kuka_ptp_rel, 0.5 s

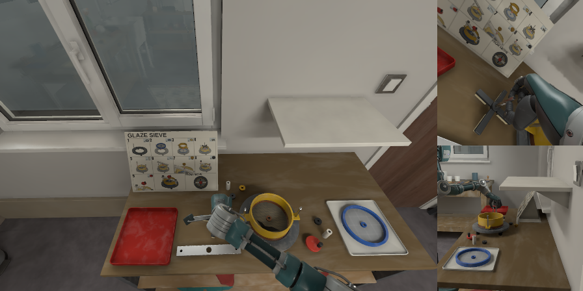R joints 15 21 -52 101 -10 -70 58, 475 -15 97, 6 -2 -100, 100 -1 6, 0, tips 18 35 106, 20 55 108, 6 45 63, -10 43 56, -22 41 51. Torso joints 857. Base. Camera 134 -6 821, 70 -3 -71, -4 -100 0

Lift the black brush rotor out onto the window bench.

PTP_REL {A1 -0.25, A2 -0.38, A3 -0.04, A4 -1.50, A5 -0.53, A6 1.28, A7 0.31}
GRIP(1.3)
SET_thumb({thumb_x -1.2, thumb_y -9.7, thumb_z 3.8})
SET_index({index_x -0.7, index_y 9.0, index_z 4.3})
